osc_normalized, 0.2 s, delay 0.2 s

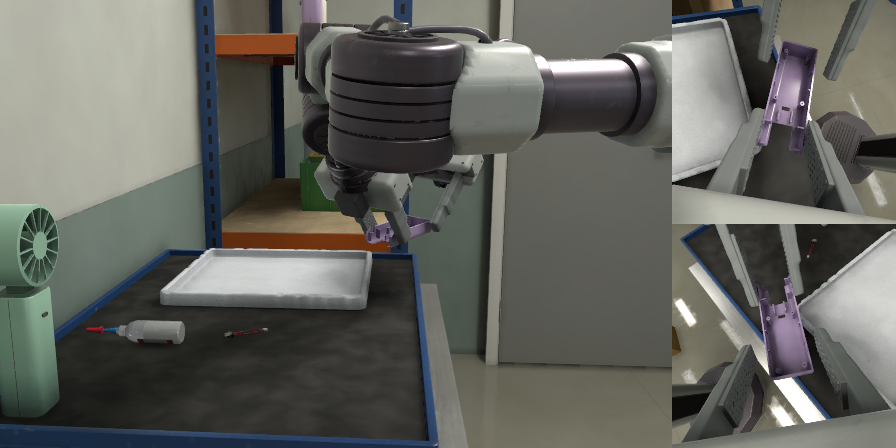R 499 207 115, -14 68 -72, 96 27 7, 62. L 484 270 106, 23 -63 -74, -96 -27 -7, 41. Camera -181 924 308, 75 -63 -20, -64 -76 0

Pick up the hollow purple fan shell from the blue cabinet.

[-0.001, 0.002, -0.003, 0.000, 0.000, 0.000, -0.20, 0.000, 0.000, 0.000, 0.000, 0.000, 0.000, 0.38]
